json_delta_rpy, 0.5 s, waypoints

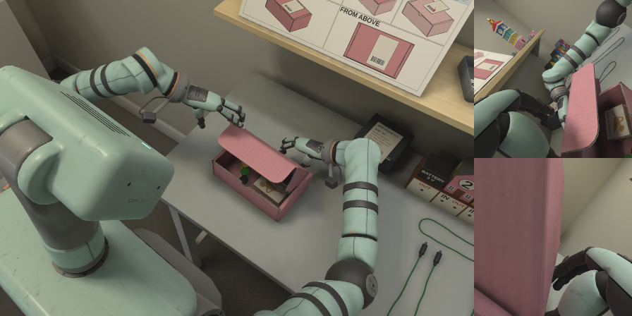R 557 -36 848, -15 34 -93, 8 94 34, 40, tips 13 13 104, 17 66 105, 3 66 105. L 441 98 1009, 24 -23 -95, -46 83 -31, 81, tips 13 8 104, 18 -86 105, 3 -86 105. Base. Camera 58 -254 1653, 43 34 -83, 63 -78 0

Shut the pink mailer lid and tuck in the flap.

{"right": {"position": {"x": 0.1, "y": 0.2, "z": -0.1}, "thumb": {"thumb_x": 0.1, "thumb_y": -0.2, "thumb_z": 0.0}, "index": {"index_x": 0.1, "index_y": 0.3, "index_z": 0.0}, "middle": {"middle_x": 0.0, "middle_y": -0.5, "middle_z": 0.0}}, "left": {"position": {"x": -6.4, "y": -94.0, "z": -10.9}, "rotation": {"roll": 2.8, "pitch": 19.5, "yaw": 37.2}, "thumb": {"thumb_x": 0.1, "thumb_y": 0.0, "thumb_z": 0.2}, "index": {"index_x": 0.0, "index_y": -1.2, "index_z": 0.0}, "middle": {"middle_x": 0.1, "middle_y": -0.5, "middle_z": -0.1}}, "base": {"forward": -0.1, "left": 0.0, "turn_left": 0.0}}
